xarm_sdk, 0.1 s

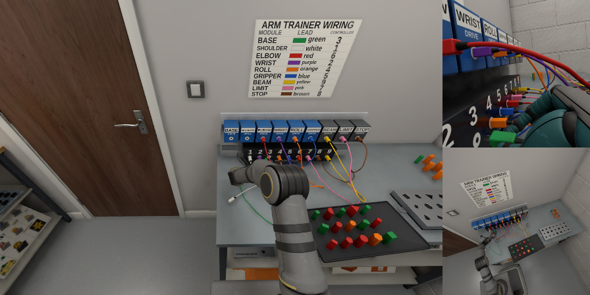R 632 -65 78, 80 -31 -51, -18 -94 29, 3, tips 13 28 104, 14 49 105, 6 37 55. Base. Camera 26 158 666, 77 -1 -63, -1 -100 0
arm.set_servo_cartesian([631.8, -64.5, 78.2, 150.0, -54.0, 14.3])
arm.set_gripper_position(32)
arm.move_thumb(13.5, 27.8, 104.0)
arm.move_index(13.5, 49.3, 104.9)
arm.move_middle(5.7, 37.4, 54.7)
base.move(0.0, 0.0, 0.0)

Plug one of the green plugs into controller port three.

arm.set_servo_cartesian([634.7, -87.7, 65.2, 160.5, -53.8, 8.9])
arm.set_gripper_position(0)
arm.move_thumb(13.7, 33.5, 102.3)
arm.move_index(14.3, 43.7, 103.1)
arm.move_middle(5.7, 37.4, 54.9)
base.move(0.0, 0.1, 0.0)
